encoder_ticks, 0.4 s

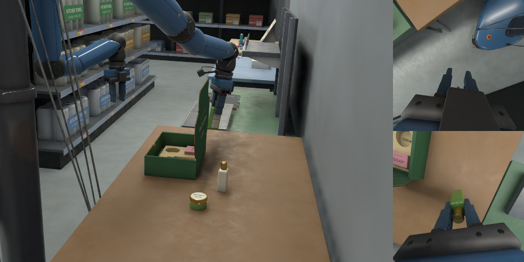R joints -17 50 27 4 -85 35, 622 -31 120, -15 3 -99, 31 95 -2, 29. L joints 17 -7 113 1 -107 -102, 377 302 119, 0 -2 -100, -100 -8 0, 31. Torso joints 788. Base. Camera -457 -1287 573, 59 75 -31, 79 -61 4
1852,2615,2360,2095,1078,2442,29,2242,1971,3338,2062,833,887,31,788,0,0,2048

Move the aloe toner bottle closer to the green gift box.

1748,2499,2574,2104,1004,2795,24,2242,1971,3339,2062,833,886,31,788,0,0,2048
